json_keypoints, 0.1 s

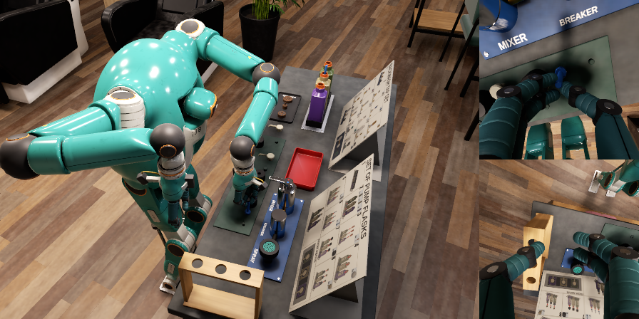R 269 -434 1092, 0 0 -100, -26 97 0, 36, tips 0 -27 145, 12 26 147, -12 26 147. L 358 -153 862, 6 3 -100, -37 -93 -5, 0, tips 0 9 145, 12 -10 147, -12 -6 145. Base. Camera 605 -985 1866, -23 69 -69, 95 31 0
{"right": {"points": [269.5, -433.2, 1212.1, 276.6, -460.8, 1092.2, 261.9, -406.6, 1092.0], "thumb": [0.0, -27.5, 145.5], "index": [11.5, 25.7, 146.5], "middle": [-11.5, 25.9, 146.7]}, "left": {"points": [350.7, -156.2, 982.0, 354.2, -162.0, 861.8, 361.6, -143.4, 862.8], "thumb": [0.0, 9.1, 145.2], "index": [11.5, -10.1, 147.0], "middle": [-11.5, -5.8, 145.5]}, "base": [0.0, 0.0, 0.000]}

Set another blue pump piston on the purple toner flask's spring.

{"right": {"points": [269.6, -433.5, 1211.9, 276.6, -460.9, 1092.0, 262.0, -407.0, 1091.9], "thumb": [0.0, -27.3, 145.5], "index": [11.5, 25.8, 146.5], "middle": [-11.5, 26.1, 146.6]}, "left": {"points": [350.7, -156.3, 993.0, 354.2, -162.1, 872.8, 361.7, -143.3, 873.8], "thumb": [0.0, 5.5, 143.7], "index": [11.5, -6.0, 144.9], "middle": [-11.5, -5.6, 145.4]}, "base": [0.0, -0.1, 0.000]}
